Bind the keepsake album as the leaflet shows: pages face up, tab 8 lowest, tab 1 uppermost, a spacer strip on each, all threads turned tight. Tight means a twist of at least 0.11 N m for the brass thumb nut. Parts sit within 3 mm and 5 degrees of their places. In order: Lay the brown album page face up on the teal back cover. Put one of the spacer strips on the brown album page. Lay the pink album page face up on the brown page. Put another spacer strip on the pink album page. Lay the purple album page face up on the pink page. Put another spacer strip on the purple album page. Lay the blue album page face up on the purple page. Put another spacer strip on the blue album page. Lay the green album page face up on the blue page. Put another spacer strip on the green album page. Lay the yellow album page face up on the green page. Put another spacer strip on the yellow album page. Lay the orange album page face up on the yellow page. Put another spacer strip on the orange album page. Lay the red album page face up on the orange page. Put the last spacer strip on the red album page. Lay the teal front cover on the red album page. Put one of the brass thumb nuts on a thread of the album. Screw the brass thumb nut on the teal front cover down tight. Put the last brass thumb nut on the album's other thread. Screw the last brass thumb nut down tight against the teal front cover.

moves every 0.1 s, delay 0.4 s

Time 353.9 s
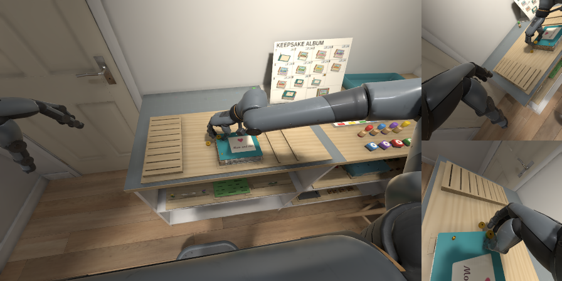C552 R508628354500600502408499539027t517526623i526569624m506569625r487540566e601541305 L417570301500600500480500402096t517513622i529394623m506393625r482393621e399516191 E492552

R499500499499461500500e482520515
R499500499499454499500
R499500500499449499500t500501500
R499500500499447499500e458515521
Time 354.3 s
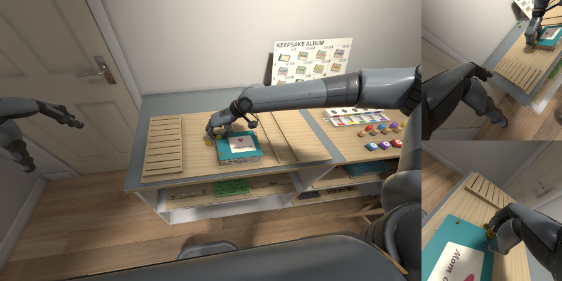C552 R508628354500600503400500501029t516524623i526569624m506569625r487540566e598542307 L417570301500600500480500402096t517513622i529394623m506393625r482393621e399516191 E492552

R500500500499447499500t501501499
R500500500499448499500
R500499499499450499500e460505511
R499499499500458499500
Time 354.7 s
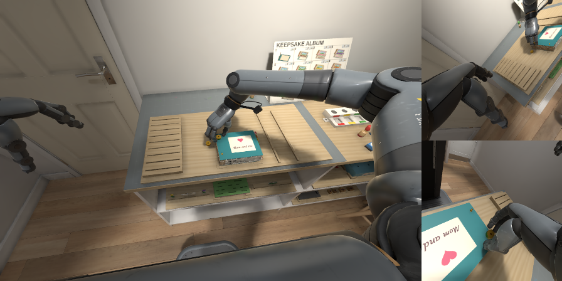C552 R508628354500600503420501440029t516523624i526569624m506569625r487540566e587551314 L417570301500600500480500402096t517513622i529394623m506393625r482393621e399516191 E492552

R499499500500467498500
R500499500500480498500
hold
R501500500500499500500
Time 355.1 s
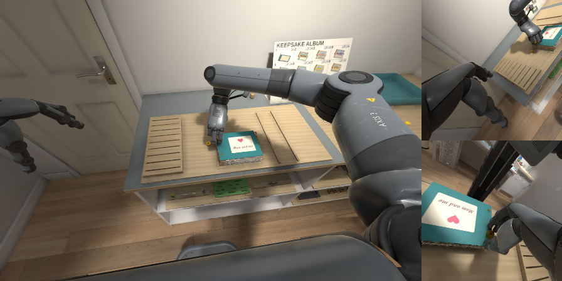C552 R508628354498600502492502400028t517524623i526569624m506569625r487540566e567555321 L417570301500600500480500402096t517513622i529394623m506393625r482393621e399516191 E492552

hold
Rt500501500i500499500m500498500
Rt500504500i500496500m500495500
hold
